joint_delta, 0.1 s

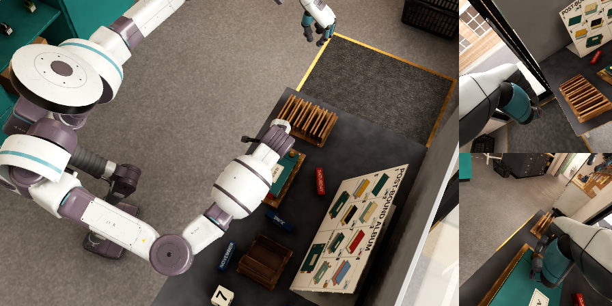R joints 118 18 -72 85 94 -70 -21, 763 164 907, -1 -1 -100, 8 100 -1, 3, tips 22 40 133, 27 72 135, 8 55 89. L joints -40 116 104 82 91 -80 5, 819 476 1123, -1 -1 -100, -97 26 0, 2, tips 21 -41 153, 24 -74 155, 9 -54 92. Torso joints 276. Base. Camera 845 -683 2372, -14 47 -87, 97 25 -1

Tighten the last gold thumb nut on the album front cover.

R518526466563401550711497t503505498i501495498m500500499 L500500500500500500500501t500501501i500500500m500500500 B500500500
